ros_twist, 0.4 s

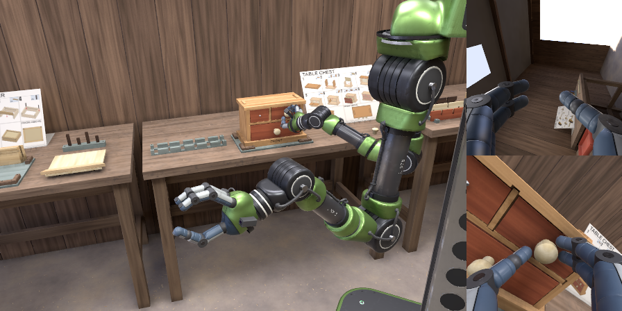R 587 -402 955, 65 -76 0, -53 -45 72, 32, tips 0 -25 145, 12 24 146, -12 25 147. L 390 664 1114, 56 79 25, 15 21 -97, 40, tips 0 29 145, 12 -28 147, -12 -28 147. Base. Camera 27 1109 1489, 45 -79 -41, -88 -47 -5

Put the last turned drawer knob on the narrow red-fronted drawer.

right_twist: {linear: {x: -0.033, y: 0.030, z: 0.001}, angular: {x: -0.01, y: 0.02, z: 0.01}}
right_gripper: {position: 0.040}
right_thumb: {thumb_x: 0.000, thumb_y: -0.005, thumb_z: 0.000}
right_index: {index_x: 0.000, index_y: 0.000, index_z: 0.000}
right_middle: {middle_x: 0.000, middle_y: 0.005, middle_z: 0.000}
left_twist: {linear: {x: 0.000, y: 0.000, z: 0.000}, angular: {x: 0.00, y: 0.00, z: 0.00}}
left_gripper: {position: 0.040}
left_thumb: {thumb_x: 0.000, thumb_y: 0.000, thumb_z: 0.000}
left_index: {index_x: 0.000, index_y: 0.000, index_z: 0.000}
left_middle: {middle_x: 0.000, middle_y: 0.000, middle_z: 0.000}
cmd_vel: {linear: {x: 0.000, y: 0.000}, angular: {z: 0.000}}
